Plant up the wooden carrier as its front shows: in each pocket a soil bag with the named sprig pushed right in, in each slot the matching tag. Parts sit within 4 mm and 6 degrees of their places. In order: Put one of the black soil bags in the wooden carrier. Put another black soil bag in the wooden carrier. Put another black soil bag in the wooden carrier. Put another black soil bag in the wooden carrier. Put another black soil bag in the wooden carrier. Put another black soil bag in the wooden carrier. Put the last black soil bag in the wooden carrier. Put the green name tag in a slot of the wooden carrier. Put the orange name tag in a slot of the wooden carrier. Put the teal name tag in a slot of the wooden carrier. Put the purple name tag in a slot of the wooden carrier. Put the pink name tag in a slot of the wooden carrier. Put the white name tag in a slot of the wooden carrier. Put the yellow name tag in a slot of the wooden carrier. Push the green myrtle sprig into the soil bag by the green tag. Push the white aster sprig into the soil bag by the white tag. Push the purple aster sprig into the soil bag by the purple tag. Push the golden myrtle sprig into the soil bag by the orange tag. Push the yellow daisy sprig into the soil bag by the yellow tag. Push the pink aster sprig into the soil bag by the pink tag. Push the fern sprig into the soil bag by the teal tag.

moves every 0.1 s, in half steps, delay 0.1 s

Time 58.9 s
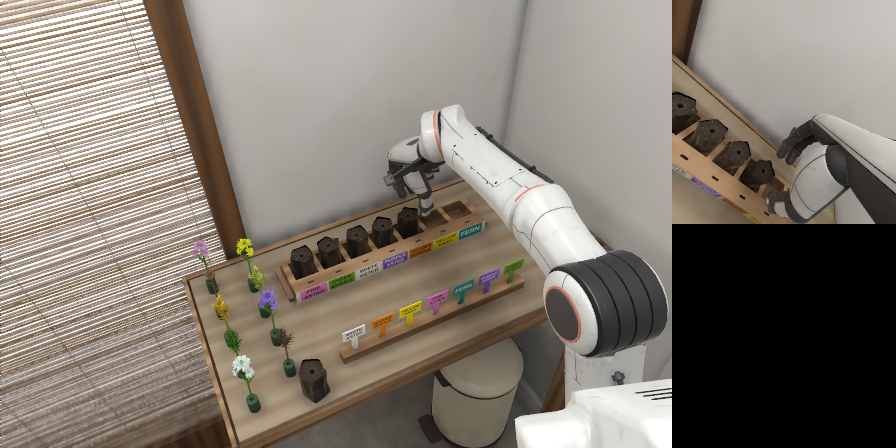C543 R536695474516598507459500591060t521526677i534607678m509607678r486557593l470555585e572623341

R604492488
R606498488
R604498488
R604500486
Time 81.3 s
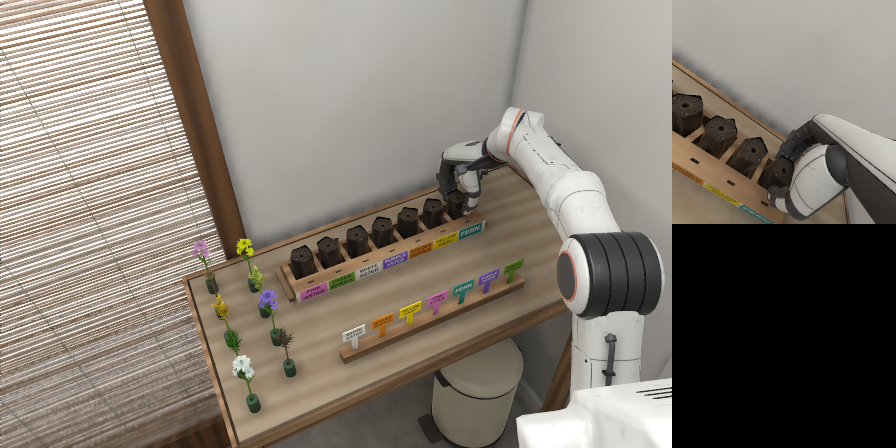C543 R561712488500600500459500591042t522534677i533597678m509596678r485561579l469559572e580630358

Rt500505499i500496499m500498500
Rt501500500i500500501m500499500
Rt500499500i500501500m500501500
Rt500499500i500502500m500502500
Rt500498500i500502500m500503500
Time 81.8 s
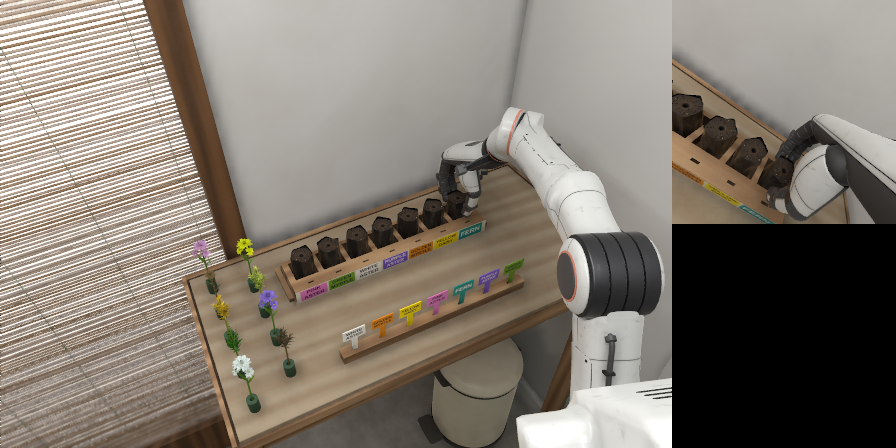C543 R561712488500600500459500591045t522532677i534598679m509597678r485561579l469559572e580630358

Rt500498500i500503500m500503500
Rt500495500i500506500m500506500r500497504l501498505
Rt500497500i500505499r501496505l500498505
Rr500497509l501497508
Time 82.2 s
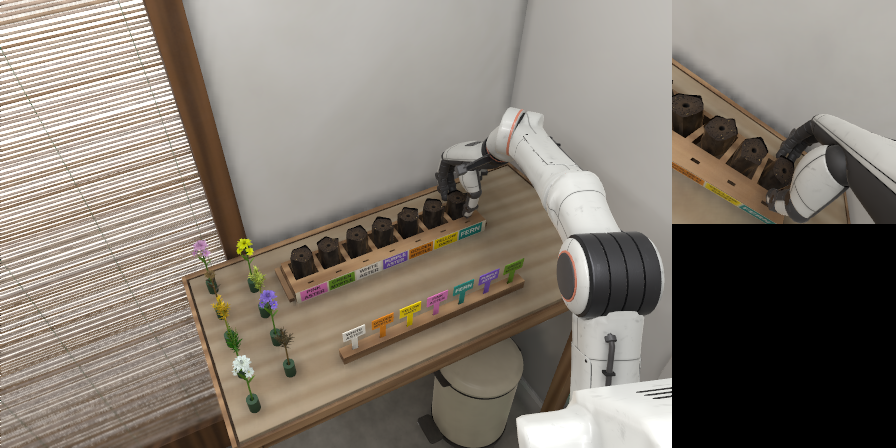C543 R561712488500600500459500591054t522528677i534604679m509603678r486559582l469558575e580631358

Rr500500506l501499505
R500484498r500500504l500500504
R500460498i500499500r500500503l501500502
R503434492t500501500r500500503l501500502
